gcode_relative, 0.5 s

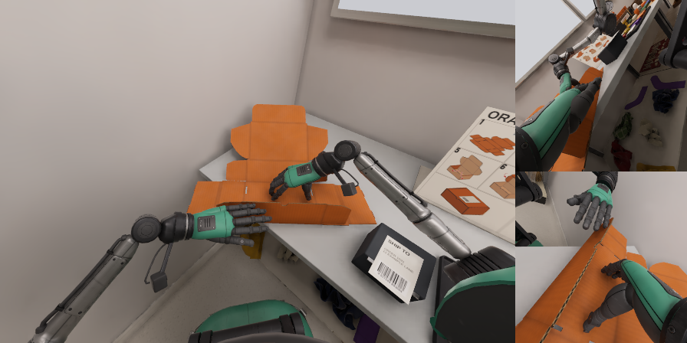R 434 -179 814, 2 2 -100, 17 98 2, 96, tips 15 -11 123, 21 104 125, 4 106 124, -12 107 121, -28 105 102. L 341 6 803, 17 -41 -90, 4 91 -41, 28, tips 56 -104 74, 26 -140 101, 4 -154 102, -17 -145 97, -37 -123 86. Base. Head -9 40. Camera 141 -12 1279, 66 -12 -74, -15 -99 2

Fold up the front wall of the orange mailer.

T2 G91 G1 X26.8 Y1.7 Z-1.1 A4.7 B-5.4 C-0.5 S27.8
T2 M100 (little) -1.9 -0.3 -1.0
